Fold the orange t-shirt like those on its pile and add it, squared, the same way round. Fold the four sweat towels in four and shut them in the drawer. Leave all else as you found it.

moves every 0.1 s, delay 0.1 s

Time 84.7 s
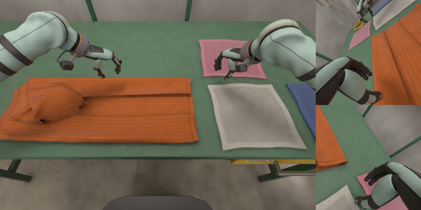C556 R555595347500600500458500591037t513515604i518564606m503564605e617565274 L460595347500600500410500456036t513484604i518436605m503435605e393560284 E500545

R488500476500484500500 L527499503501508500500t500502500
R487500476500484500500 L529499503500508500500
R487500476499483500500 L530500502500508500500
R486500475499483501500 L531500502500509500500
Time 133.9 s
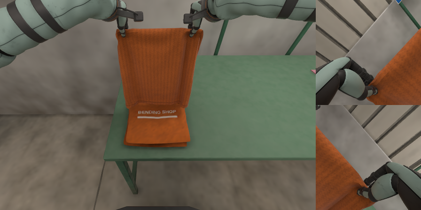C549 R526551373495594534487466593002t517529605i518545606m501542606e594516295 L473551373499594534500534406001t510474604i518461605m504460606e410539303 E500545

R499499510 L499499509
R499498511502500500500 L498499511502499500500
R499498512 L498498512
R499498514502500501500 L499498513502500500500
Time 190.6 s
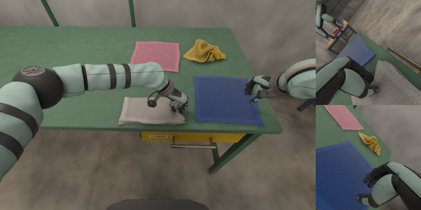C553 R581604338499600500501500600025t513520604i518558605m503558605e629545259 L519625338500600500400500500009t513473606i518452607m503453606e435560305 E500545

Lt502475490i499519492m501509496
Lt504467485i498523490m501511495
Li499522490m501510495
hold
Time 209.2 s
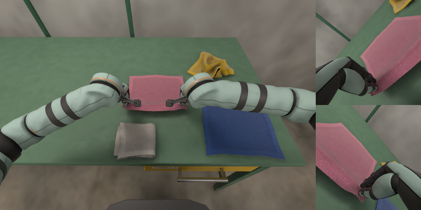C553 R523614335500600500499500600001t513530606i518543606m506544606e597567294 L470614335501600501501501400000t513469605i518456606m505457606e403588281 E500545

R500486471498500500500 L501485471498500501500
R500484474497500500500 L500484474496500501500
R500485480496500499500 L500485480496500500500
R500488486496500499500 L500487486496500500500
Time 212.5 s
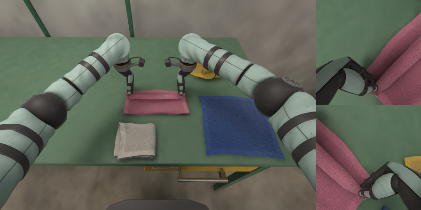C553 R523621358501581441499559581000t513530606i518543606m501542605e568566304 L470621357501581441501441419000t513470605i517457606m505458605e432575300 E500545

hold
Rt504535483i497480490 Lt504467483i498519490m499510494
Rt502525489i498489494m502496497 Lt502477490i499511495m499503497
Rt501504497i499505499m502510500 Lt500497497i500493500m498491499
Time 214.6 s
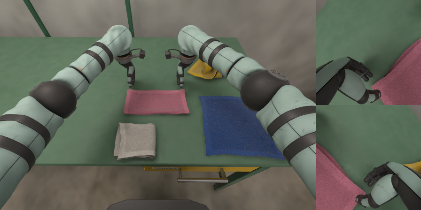C553 R524617369501586449499551586031t513518605i518561605m504561605e562561305 L471617368501586449501449414031t513482604i518439605m503439605e437569302 E500545

R503483498511500500500 L502483499511500500500
R502486497508500500500 L502486498508500500500
R501491498504500500500 L501491498504500500500
L500496498
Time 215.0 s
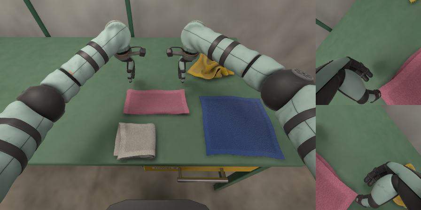C553 R525611370501593463499537593031t513518605i518561605m504561605e570560305 L471611369500593462501462407031t513482604i518439605m503439605e431571301 E500545

hold
hold
R506496497501500500500t500501500 L502496497501503500500t500501500i500499500m500499500
R511493495502500500500t500505499i500497499m500498499 L505494496502505499500
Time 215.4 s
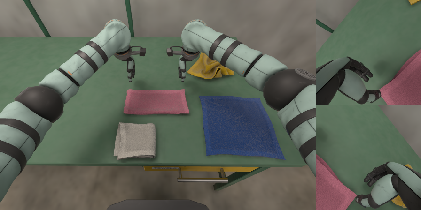C553 R525611370501593463499537593031t513518605i518561605m504561605e572560304 L471611369500593463500463407031t513482604i518439605m503439605e431571301 E500545

R514492493503500500500t500501500i500498500m500498500 L508494495503507499500
R517491493504500500500t500504500i500497500 L510493495504509499500
R520490493504500500500t500499500i500500501 L511493494504510499500
R522489492504500500500t500499500 L512492494504512498500
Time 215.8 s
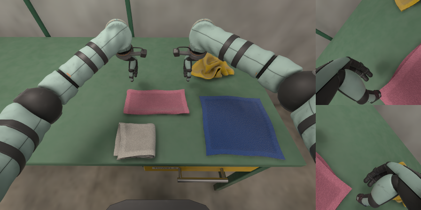C553 R532608368501595468499532595026t513521604i518559605m504560605e582560302 L475609368497595468488467406033t513483604i518438605m503438605e430572301 E500545

R524489491505500500500i500501500 L514492493505513498500
R525488491506500500500 L515492492506514498500
R526489490505500500500 L516493492506515498500
R526489490505500500500 L517494492506516498500
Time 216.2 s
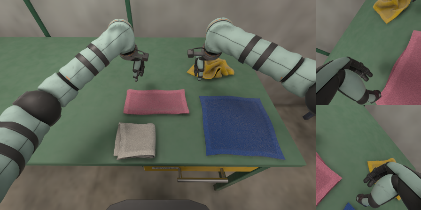C553 R543604365501597476499524597028t513519604i518559605m504559605e595559297 L481606366493597477468476408033t513483604i518438605m503438605e429574300 E500545

R524492491506500500500 L517495492506516498500
R523494491506500500500 L517496492505515498500
R522496491505500500500 L517497493504515497500
R522497492504500500500 L517498493503516497500
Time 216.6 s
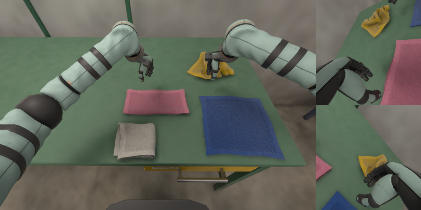C553 R554601362500599485499515599028t513519604i518560605m504559605e606558289 L489605363492599487446484417033t513483604i518438605m503438605e430576299 E500545

R521498492503500500500 L517499492502517498500
R520498492502500500500 L518500492501517498500
R520499492502500500500 L518501493501516497500
R520499492502500500500 L518501493501516497500
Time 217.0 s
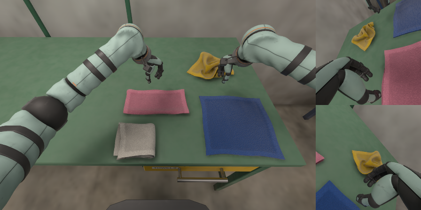C553 R563601359500599490499510599028t513519604i518560605m504559605e614557282 L497605361492599492426489433033t513483604i518438605m503438605e433577299 E500545

R519498493502500500500 L518502492501517497500
R518498493502500500500 L518502492502517497500
R517498492502500500500 L518503492502516498500
R516498492503500500500 L518504492501516498500
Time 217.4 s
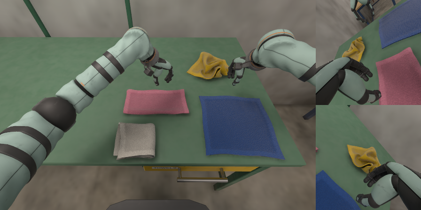C553 R572601356500600493499507600028t513519604i518560605m504559605e620556276 L506607358495600496411493454033t513483604i518438605m503438605e439578299 E500545

R516499493 L518504492501516497500
R515498494502500499500 L518505492501516497500
R513498494502500499500 L516506493501515498500
R511498494502500500500 L514505494501513498500
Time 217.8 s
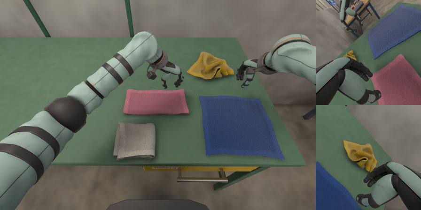C553 R579601354500600497499503600028t513519604i518560605m504559605e623555270 L514610355497600498403497478033t513483604i518438605m503438605e446578299 E500545

R509498495502500500500 L513504494501511499500
R508498496 L512504494501509499500
R506498496501500500500 L509504495501508499500
R504498497501500500500 L506503496501507499500
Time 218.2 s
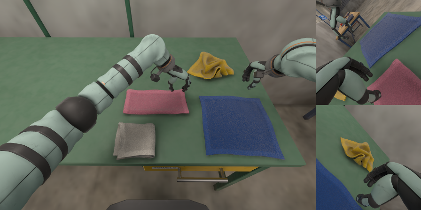C553 R584601352500600499499501600028t513519604i518560605m504559605e626553267 L521613353499600500400499494033t513483604i518438605m503438605e452577299 E500545

R502498498501500500500 L503500497
hold
L499498499
hold
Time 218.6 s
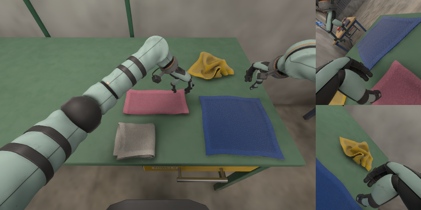C553 R585601352500600500499500600028t513519604i518560605m504559605e626553266 L522614353500600500400500499033t513483604i518438605m503438605e453576299 E500545

hold
hold
R498498499 L498498498
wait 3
L500503497
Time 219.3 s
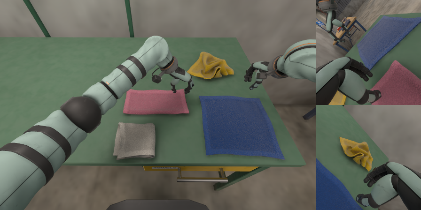C553 R585601352500600500499500600028t513519604i518560605m504559605e626553266 L522614353500600500400500499033t513483604i518438605m503438605e453577299 E500545

L502507496
L502511496
L502514496
L502515496
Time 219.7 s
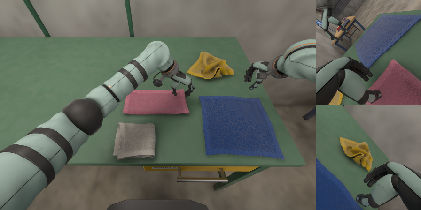C553 R585601352500600500499500600028t513519604i518560605m504559605e626553266 L523619352500600500400500499033t513483604i518438605m503438605e454579298 E500545

L500515497
L499512499
L499509499
L499505498
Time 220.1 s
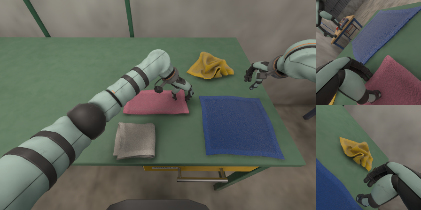C553 R585601352500600500499500600028t513519604i518560605m504559605e626553266 L524625352500600500400500499033t513483604i518438605m503438605e456581296 E500545

hold
hold
L498500499t500496500i500505500m500504500
L497500499
Li500505500m500504500
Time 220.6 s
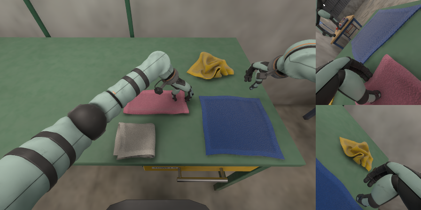C553 R585601352500600500499500600028t513519604i518560605m504559605e626553266 L524626352500600500400500499030t513482604i518440605m503440605e456581296 E500545

L497500498t500496500i500505500m500504500
L496500498i500505500m500504500
Lt500496500i500505500m500504500
L497499499i500506500m500504501
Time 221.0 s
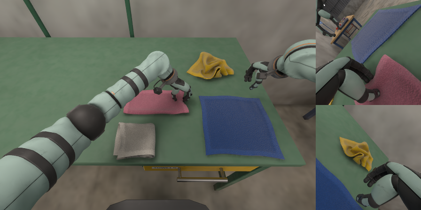C553 R585601352500600500499500600028t513519604i518560605m504559605e626553266 L523626352500600500400500499021t512479604i518446605m503445605e455581296 E500545

L496499499t500496501i500506500m500504501
L496500499t500496500i500506499m500504500
L496500499t500496500i500507500m500505500
L496500498t500494500i500507500m500505500
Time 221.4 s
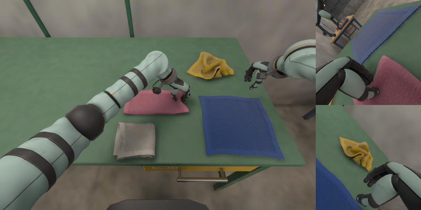C553 R585601352500600500499500600028t513519604i518560605m504559605e626553266 L522626352500600500400500499014t513476605i518451606m503449605e454582296 E500545

L496500499i500507500m500505500
L496500499t500495500i500509498m500506500
Lt500493499i500505498m500506499
L497501499t500498499i500504499m500507499
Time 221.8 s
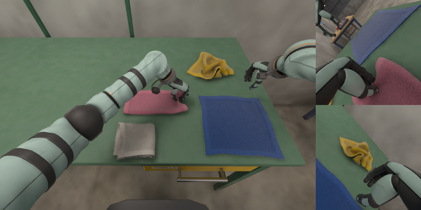C553 R585601352500600500499500600028t513519604i518560605m504559605e626553266 L521625352500600500400500499007t513474605i518455606m503453606e453582297 E500545

Lm500507499
Lt500496499m500504499
Lt501485496i499510496m501505497
Lt503473490i498517492m501508494
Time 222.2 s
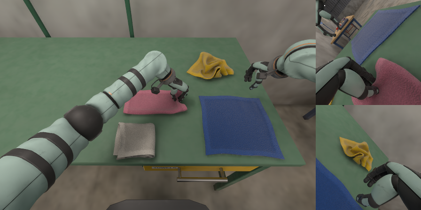C553 R585601352500600500499500600028t513519604i518560605m504559605e626553266 L521625352500600500400500499006t512475605i518455606m503457607e453582297 E500545

Lt504466485i497522489m501511493
hold
R499498499
hold
L497498499500500499500i497522489m501511494
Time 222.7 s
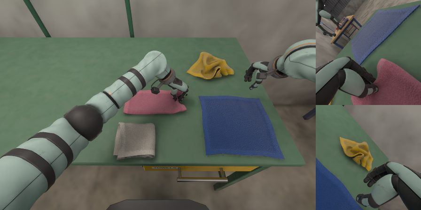C553 R584601352500600500499500600028t513519604i518560605m504559605e626553266 L521625352500600500400500499002t513471605i518456606m503457605e453582296 E500545

L495493498500500498500
L492487498500500497500t504468485
L490482499500500496500m501512494
L488481499500500495500t504468484
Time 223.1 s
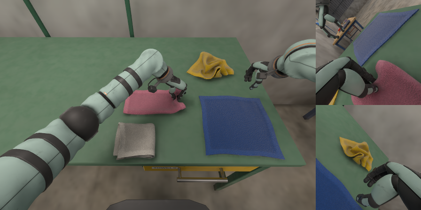C553 R584601352500600500499500600028t513519604i518560605m504559605e626553266 L518621351504600500400504499002t513471605i518457606m503457606e449583296 E500545

L486482498500500494500i497522488
L487484498500500494500
L488487499500500495500t503468484
L491491499499500496500
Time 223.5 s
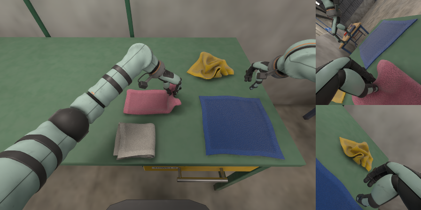C553 R585601352500600500499500600028t513519604i518560605m504559605e626553266 L513614351512599501401512499002t513471605i518456606m505457606e442585296 E500545

hold
hold
hold
hold
L495494499500500498500
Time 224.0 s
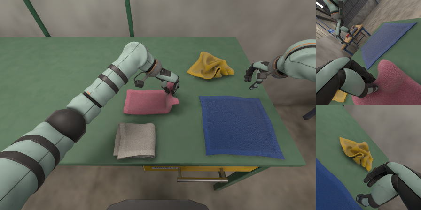C553 R585601352500600500499500600028t513519604i518560605m504559605e626553266 L513614351514599500401514499002t513471605i518456606m505457606e441585296 E500545

L491490499500500496500
L488488499500500495500
L485487499500500493500
L481487498500500491500
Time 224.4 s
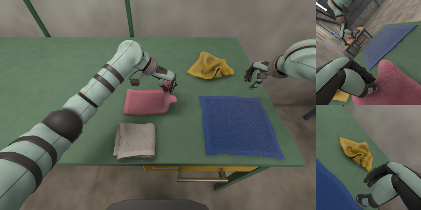C553 R585601352500600500499500600028t513519604i518560605m504559605e626553266 L509610351520598500402520499002t513471605i518456606m505457606e436587295 E500545

L477486499501500490500
L475488499500500488500
L474491499500500487500
L474495499500500488500
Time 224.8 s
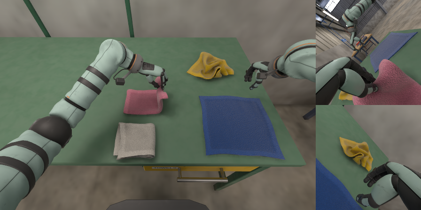C553 R585601352500600500499500600028t513519604i518560605m504559605e626553266 L500605351536593501407536499001t513471605i518456606m505458606e428591291 E500545

L474499499500501488500
L474506499500501489500
L476511498500500490500
L477513499500500490500
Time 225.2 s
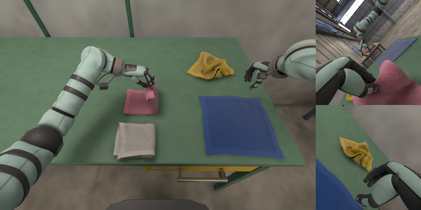C553 R585601352500600500499500600028t513519604i518560605m504559605e626553266 L489606351552586501414552499001t513470605i518456606m505457606e423596286 E500545

L477515499500500490500
L478515498500500490500
L479515498500500491500
L482514499500500492500
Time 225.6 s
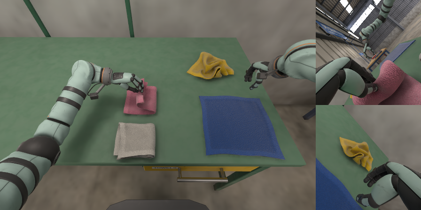C553 R585601352500600500499500600028t513519604i518560605m504559605e626553266 L480613351564577501423564499001t513470605i518456606m505457606e421599282 E500545

L485513499500500494500t503469485
L488510499500500495500i497523488
L491507499500500496500
L496503499
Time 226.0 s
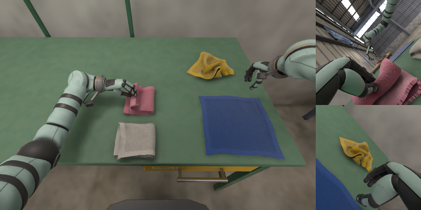C553 R585601352500600500499500600028t513519604i518560605m504559605e626553266 L474618351571570501430571499001t513470605i518456606m505457607e422600281 E500545

L499500498
L499498498500500500500
L499498499
hold
hold
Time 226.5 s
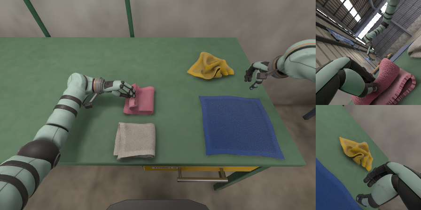C553 R585601352500600500499500600028t513519604i518560605m504559605e626553266 L473619351572570501430572499001t513470605i518455606m505457607e422600281 E500545

Lt503470485
Lt502479491i498515493m499505495
Lt500497497i499498498m498492499
Lt499510500i499487500m499487500
Lt499512500i499485500m499484500
Lt500513501i499486499m500487499
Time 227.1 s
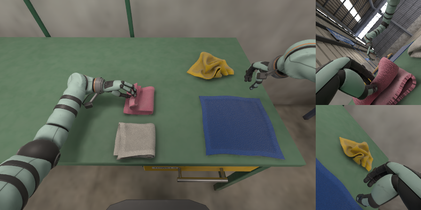C553 R585601352500600500499500600028t513519604i518560605m504559605e626553266 L473619351572570501430572499018t513476604i518446606m504445606e422600281 E500545

Lt500507500i500493499m500494499
Lt500502500i500499499
Lm500501500
hold
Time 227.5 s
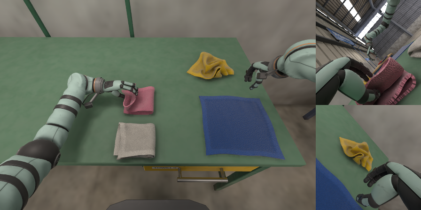C553 R585601352500600500499500600028t513519604i518560605m504559605e626553266 L473619351572570501430572499030t513482604i518440605m504439605e422600281 E500545

hold
hold
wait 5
Li500494500m500495500
Li500485501m500488501
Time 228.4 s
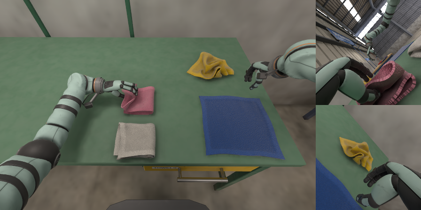C553 R585601352500600500499500600028t513519604i518560605m504559605e626553266 L473619351572570501430572499030t513482604i518439605m504439605e422600281 E500545

Li500488501m500485502
Li500492500m500485501
Li500494500m500486500
Lm500488498
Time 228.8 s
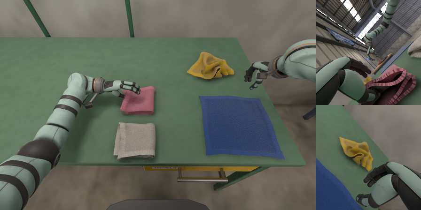C553 R585601352500600500499500600028t513519604i518560605m504559605e626553266 L473619351572570501430572499045t513482604i518426606m503422607e422600281 E500545

hold
Li500497500m500496499
Li500497500
Li500497500
Li500497500
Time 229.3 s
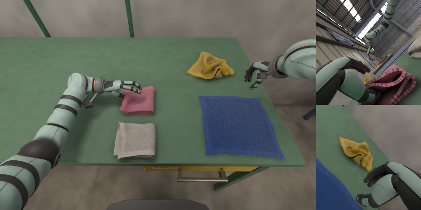C553 R585601352500600500499500600028t513519604i518560605m504559605e626553266 L473619351572570501430572499053t513482604i518419606m503414605e422600281 E500545

Li500497500
L499499499i500497500
L493499499i500496499
L487498499i500497499
L481497498
L477497498500500501500
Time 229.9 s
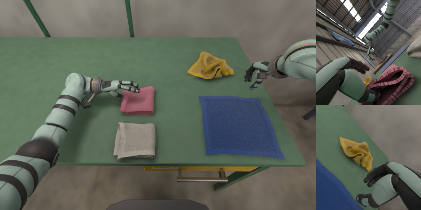C553 R585601352500600500499500600028t513519604i518560605m504559605e626553266 L469619351572569501431572499055t513482604i518415605m503414605e419599281 E500545

L476495499500500502500
L477492499500500504500
L481486499500500508500
L485481499500500510500
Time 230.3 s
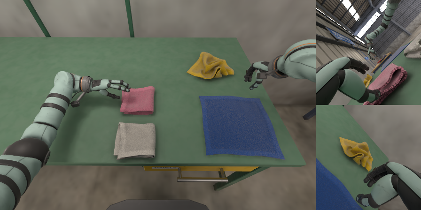C553 R585601352500600500499500600028t513519604i518560605m504559605e626553266 L459617351568573501427568499055t513482604i518414605m503414605e413596281 E500545

L491481498500500509500
L495484498500500506500
L498490499500500503500
hold
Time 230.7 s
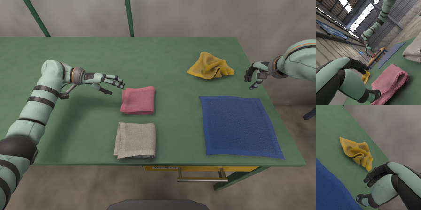C553 R585601352500600500499500600028t513519604i518560605m504559605e626553266 L455610351559581501419559499055t513482604i518414605m503414605e409594281 E500545

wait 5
L500499499
hold
hold
R496498502 L500497501500498501500t500501500i500504500m500503500
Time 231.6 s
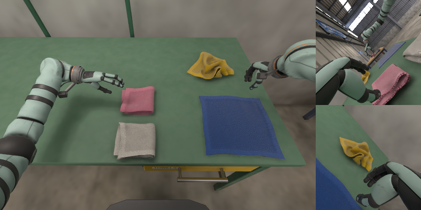C553 R585601352500600500499500600028t513519604i518560605m504559605e626553266 L455610351559581501419559499055t513482604i518414605m503414605e409594281 E500545

R491497505 L500495504499495503500t500499500i500510500m500509500
R489497506 L500493506499493503500i500513500m500512500
R487497508 L501493507499492504500t500499500i500512500m500512500
R485497510500501500500 L502492508499490505500i500512500m500512500
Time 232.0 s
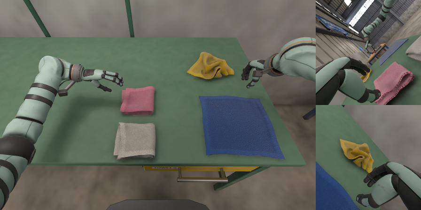C553 R581601354500600500499500600028t513519604i518560605m504559605e624555270 L456608353555583504417555491044t513481604i518425605m503423605e408593281 E500545

R483497510 L502491509499488505500i500512500m500512500
R481497511 L502491510498487506500i500510500m500512500
R480497513501501500500 L503491512498487507500i500505500m500505500
R479498514 L504491513498486507500i500503500m500505500
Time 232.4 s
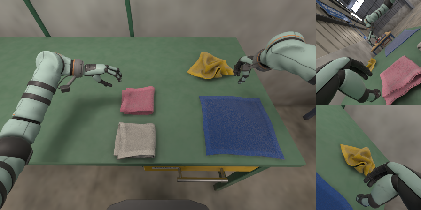C553 R573600360500600500500500600028t513519604i518560605m504559605e618558278 L456606359546588511415547474030t513481604i518438605m503437605e407593280 E500545

R478498513500501500500 L505492512498485507500t500497500i500503500m500501500
R479497513500501500500 L505493512498485508500t500501500i500501500m500502500
R479497512 L505494512498485507500t500501500
R479498512501501500500 L506495512497485506500
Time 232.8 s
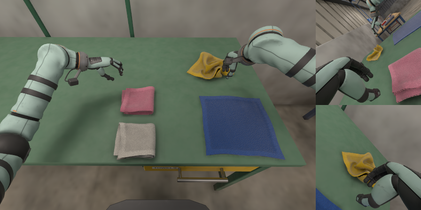C553 R564600366500600500502500600028t513519604i518560605m504559605e610560286 L458603365532593516419536454027t513480604i518441605m504439605e407590282 E500545

R479499512 L506496512497484505500
R479499511 L507498512497484504500
R480499510 L507498512496484503500
R480500511500501500500 L507498512495484503500e513496511
